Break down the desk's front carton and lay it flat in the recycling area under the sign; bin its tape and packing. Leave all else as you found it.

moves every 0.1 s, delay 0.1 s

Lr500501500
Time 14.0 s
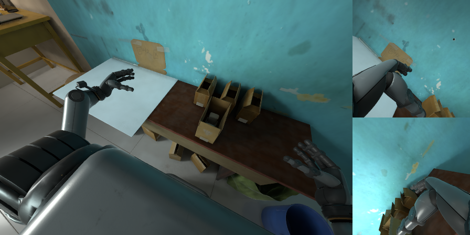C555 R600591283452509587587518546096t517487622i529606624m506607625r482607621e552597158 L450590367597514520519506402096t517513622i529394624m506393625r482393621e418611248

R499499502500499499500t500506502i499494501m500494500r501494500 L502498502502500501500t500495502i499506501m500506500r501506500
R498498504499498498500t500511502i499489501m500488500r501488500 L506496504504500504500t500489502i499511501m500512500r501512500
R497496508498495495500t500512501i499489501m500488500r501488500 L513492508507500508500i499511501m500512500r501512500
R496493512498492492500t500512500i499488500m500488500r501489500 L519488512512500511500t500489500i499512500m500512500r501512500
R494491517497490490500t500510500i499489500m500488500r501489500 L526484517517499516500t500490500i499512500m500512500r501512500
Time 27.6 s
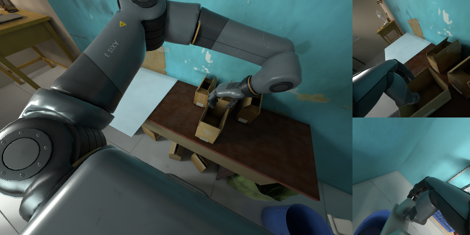C555 R689652226517598495595483473030t517520624i525566624m506567624r485569621e624538193 L553596334505600503585498447036t517480624i526427625m506427624r485427621e489523330

R495530476500503500500 L518504490497501504500e526495484
R497522485 L513503493498500502500e518496488
R498515491 L508502496499500501500e509498493
R499507496 L503501498e505499496
hold
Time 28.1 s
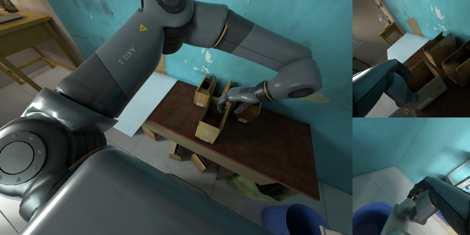C555 R688663218516599495594483470030t517520624i525566624m506567624r485569621e625544194 L559597331500600500585500447036t517480624i526427625m506427624r485427621e498521325

R500499500
hold
R500501500
R500507501 L500503499
R500515502 L501508498500501500500
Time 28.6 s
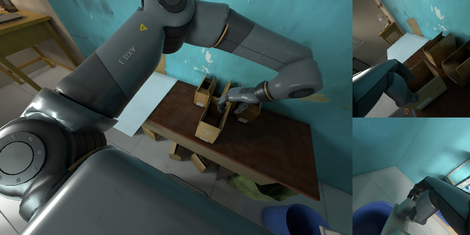C555 R688664218517598495594483470030t517520624i525566624m506567624r485569621e626544194 L559597331500600500585500447036t517480624i526427625m506427624r485427621e498521325

R501528503 L501515497500502500500
R502539504e504534516 L501521497500503500500
R502546504499499500500 L501526498
R502547505 L500528499t500497500i500504500m500502500r500503500
R500548501 L500527500t500494500i499506500m500504500r500505500
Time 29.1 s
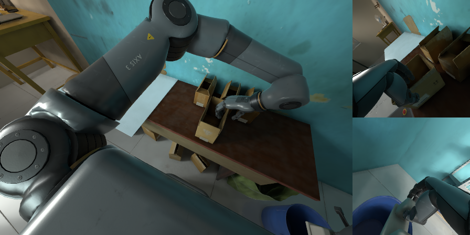C555 R689683220516599494594483471030t517520624i525566624m506567624r485569621e627559201 L559608329500600500583500444036t517480624i526427625m506427624r485427621e500525325

R500547501 L500525500500500500500m500504500r500505500
R500545501 L500522500t500495500i500504500m500504500r500504500
R500541500 L500518500t500497499i500503499m500501500
R500533500 L500512500t501490497i499507498m500503499
R501526500501499499500 L499506500t500499500i500501500m500500501r500501500
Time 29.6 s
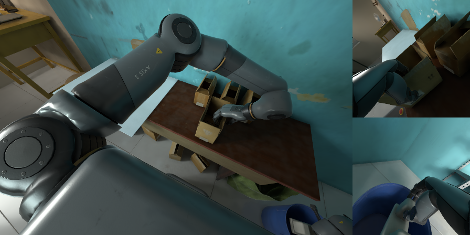C555 R689709220516599494594483471030t517520624i525566624m506567624r485569621e618589213 L559620329500600500583500444020t517471623i525436624m506432624r486433621e503533325

R501519500 L499502500t501494499i500503500m500502500
R500512500 Lt501489497i500505498m500504499
R500505500 Lt500503501i500497500m500501500
Lt499507502
hold
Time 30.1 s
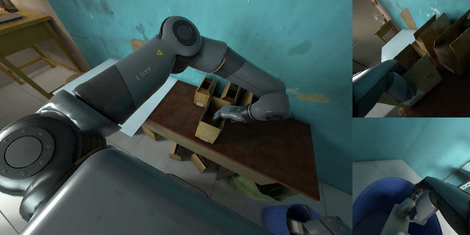C555 R689715220516599495594483471030t517520624i525566624m506567624r485569621e612597219 L559621329500600500583500444016t517468623i525436624m506434624r486434621e503533325

Rt501511498i500495499m500497499 Lt499501501i500500501m500502500r500503500
Rt500504500i500498500m500499500r500499500 Lt500495500i500503500m500505500r500505500
Rt500499500i500501500m500501500r500501500 Li500504500r500505500
Rt500499500i500501500r500502500 Lt500495500i500505500m500505500r500505500
Rt500499500i500502500m500502500r500503500 Lt500496500m500505500r500505500
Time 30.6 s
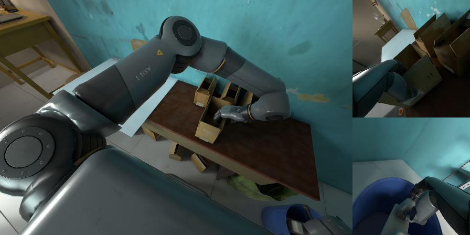C555 R689715220517598495594483471033t517518624i525568625m506568625r485569621e612597219 L559621329500600500583500444013t517467624i525437624m506438625r486438621e503533325

Rt500498500i500503500m500503500r500503500 Lt500496500i500504500m500505500r500505500
Rt500495500i501507500m500508500r499506500 Lt500496500i500505500m500505500r500505500
Ri501508500m500508500r499506500 Lt500496500i500505500m500505500r500505500
Rt500499500i501507500 Lt500496500i500505500m500505500r500505500
Rm500503500 Lt500499500i499506500
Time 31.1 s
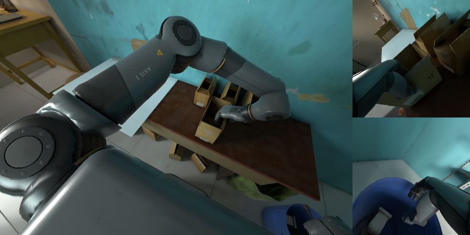C555 R689715220517598495594483471045t517514624i526575625m506576625r485576621e612597219 L559621329500600500583500444001t517462624i524444625m506446625r487446621e503533325

Rr500501500 Lt501490496i500506498m500502498r500504500
Lt503478491i499511495m500505497
Lt504469485i499514492m500507495
Lt504472486r500506497
Lt504472487i499516493m500508496
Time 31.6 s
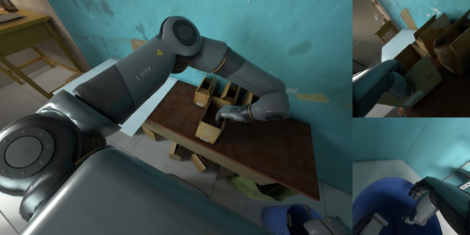C555 R689715220517598495594483471046t517515624i526578625m506578625r485578621e612597219 L559621329500600500583500444000t517459623i524445624m506447624r487449622e503533325

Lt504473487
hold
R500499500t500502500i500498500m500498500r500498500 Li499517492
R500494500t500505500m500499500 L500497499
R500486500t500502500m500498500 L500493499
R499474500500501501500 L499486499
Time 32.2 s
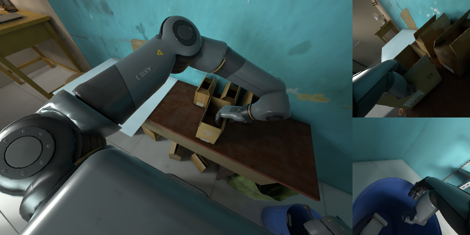C555 R689713220517598495594483471042t517518624i526576625m506577625r485576621e616593216 L559620329500600500583500444000t517459623i524445625m506447624r487450621e503533325

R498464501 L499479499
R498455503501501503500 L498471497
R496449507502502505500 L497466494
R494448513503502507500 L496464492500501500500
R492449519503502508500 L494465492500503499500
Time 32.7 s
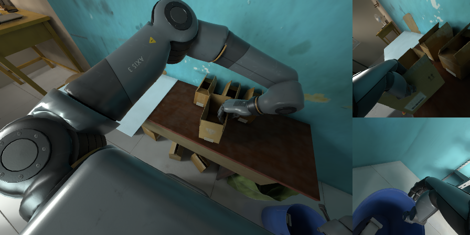C555 R688691223512599497594488469042t517518624i526576625m506576625r485576621e627565204 L558606327501600500583500444000t517459623i524445625m506447624r487450621e499524325

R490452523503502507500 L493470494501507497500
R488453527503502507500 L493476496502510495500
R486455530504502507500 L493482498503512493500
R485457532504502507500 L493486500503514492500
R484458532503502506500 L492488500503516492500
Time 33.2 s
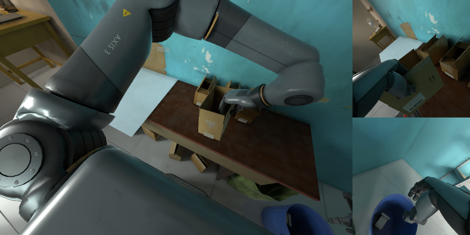C555 R681665237500600502594501466042t517518624i526576625m506576625r485576621e627545198 L555592325510599503572495430000t517459623i524445625m506447624r487450621e488513327

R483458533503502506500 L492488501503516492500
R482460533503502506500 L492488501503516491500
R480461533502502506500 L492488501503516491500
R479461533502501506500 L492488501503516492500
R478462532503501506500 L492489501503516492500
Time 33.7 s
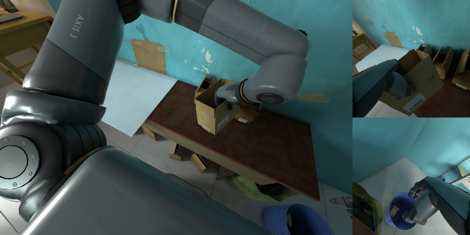C555 R671645252491599507592511463042t517518624i526576625m506576625r485576621e625536196 L552587325525597502548490413000t517459623i524445625m506447624r487450621e474508329

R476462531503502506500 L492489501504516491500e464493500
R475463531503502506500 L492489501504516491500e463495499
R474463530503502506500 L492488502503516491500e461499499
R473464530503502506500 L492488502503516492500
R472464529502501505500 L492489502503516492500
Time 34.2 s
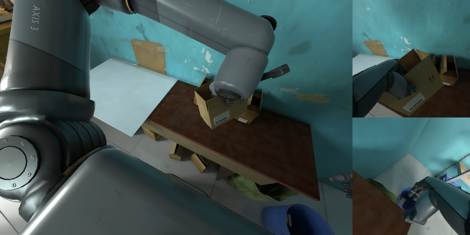C555 R656622271479597513589524460042t517518624i526576625m506576625r485576621e624531196 L548580326543590497515490402000t517459623i524445625m506447624r487451621e450506329

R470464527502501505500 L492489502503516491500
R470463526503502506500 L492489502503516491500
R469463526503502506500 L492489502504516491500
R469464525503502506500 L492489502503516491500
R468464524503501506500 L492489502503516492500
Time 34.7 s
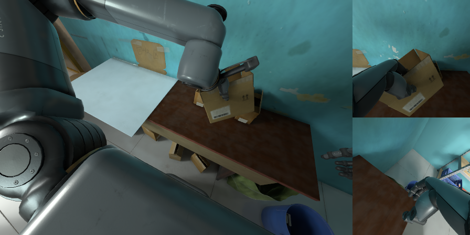C555 R640604284471594518585534459042t517518624i526576625m506576625r485576621e625530198 L545574326554584489486496401000t517459623i524445625m506447624r487451621e432510326

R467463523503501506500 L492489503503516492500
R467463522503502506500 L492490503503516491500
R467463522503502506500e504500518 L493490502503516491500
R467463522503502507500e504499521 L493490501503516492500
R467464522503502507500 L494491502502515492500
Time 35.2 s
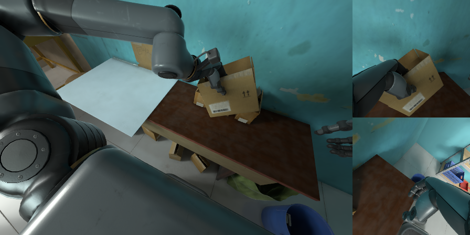C555 R622583296462589524579545459042t517518624i526576625m506576625r485576621e627531206 L541568326561575475457506410000t517459623i524445625m506448624r487451621e414517317

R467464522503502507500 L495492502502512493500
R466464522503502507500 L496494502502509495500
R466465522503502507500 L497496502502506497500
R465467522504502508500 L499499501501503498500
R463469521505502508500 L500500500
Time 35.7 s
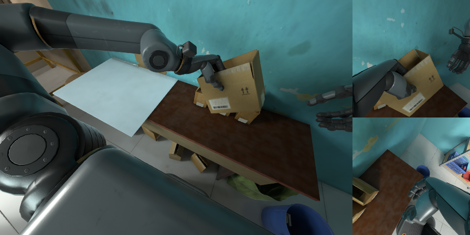C555 R603563308452582530571557459042t517518624i526576625m506576625r485576621e628532221 L539564327563570466441514421000t517459623i524445625m506448624r487451621e407522313

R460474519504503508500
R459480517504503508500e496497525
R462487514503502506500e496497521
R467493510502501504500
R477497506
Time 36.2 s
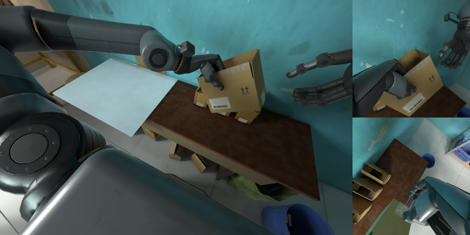C555 R579550318442572538560569460042t517518624i526576625m506576625r485576621e626530238 L539564327563569465440515421000t517459623i524445625m506448624r487451621e407522313

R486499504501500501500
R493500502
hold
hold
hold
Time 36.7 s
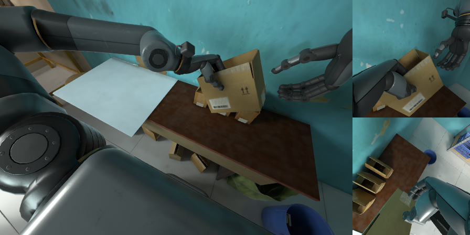C555 R574549319441571539559570460042t517518624i526576625m506576625r485576621e625531240 L539564327563569465440515421000t517459623i524445625m506448624r487451621e407522313

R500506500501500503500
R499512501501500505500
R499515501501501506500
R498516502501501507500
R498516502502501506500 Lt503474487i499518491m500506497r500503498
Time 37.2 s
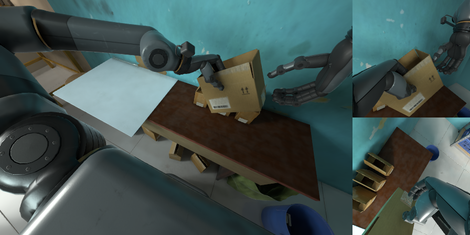C555 R573555320436565541552576461042t517518624i526576625m506576625r485576621e627535237 L539564327563569465440515421000t517459623i524445625m506448624r487451621e407522313

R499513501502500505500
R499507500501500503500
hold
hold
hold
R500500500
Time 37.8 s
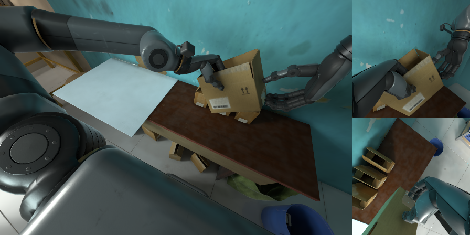C555 R572558320433561542548579462042t517518624i526576625m506576625r485576621e628537235 L539564327563569465440515421000t517459623i524445624m506447624r487450620e407522313

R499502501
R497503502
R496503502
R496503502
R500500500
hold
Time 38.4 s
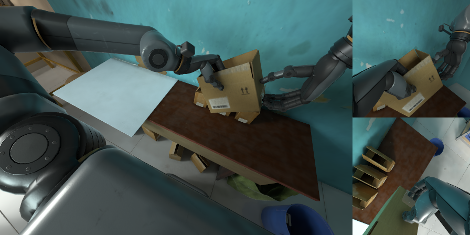C555 R571560321433561542548579462041t518518624i526576625m506576625r485576621e628537236 L539564327563569465440515421000t517459623i524445624m506448624r487451620e407522313

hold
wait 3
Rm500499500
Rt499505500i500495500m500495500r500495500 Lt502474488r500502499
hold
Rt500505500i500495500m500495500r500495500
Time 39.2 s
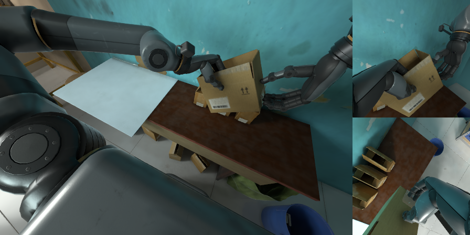C555 R571559321433561542548579462035t517521624i526573625m506572625r485572621e628537236 L539564327563569465440515421000t517459623i524445624m506447624r487450620e407522313

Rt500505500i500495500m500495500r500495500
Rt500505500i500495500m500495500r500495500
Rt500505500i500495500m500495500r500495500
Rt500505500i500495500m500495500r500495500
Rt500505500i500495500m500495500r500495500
